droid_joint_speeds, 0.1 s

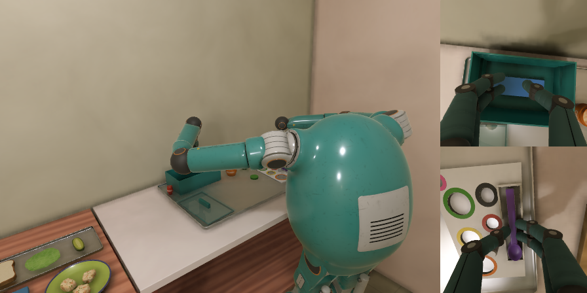R joints 82 30 -70 76 -103 86 -42, 511 -40 26, 4 0 -100, 25 -97 1, 7, tips 0 -13 145, 12 11 147, -12 11 146. L joints 47 73 -28 93 -117 83 -43, 543 458 121, 39 15 -91, 37 -93 1, 28, tips 0 23 145, 12 -22 147, -12 -22 147. Torso joints 485. Base. Camera -783 638 689, 90 -24 -35, -28 -96 -6

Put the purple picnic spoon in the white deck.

[0.00, 0.00, 0.00, 0.00, 0.00, 0.00, 0.00, 1.00, 0.000, -0.060, 0.030, 0.000, 0.040, 0.020, 0.000, 0.030, 0.010, 0.00, 0.00, 0.00, 0.00, 0.00, 0.00, 0.00, 0.78, 0.000, 0.000, 0.000, 0.000, 0.000, 0.000, 0.000, 0.000, 0.000, 0.000, 0.000, 0.000, 0.00]
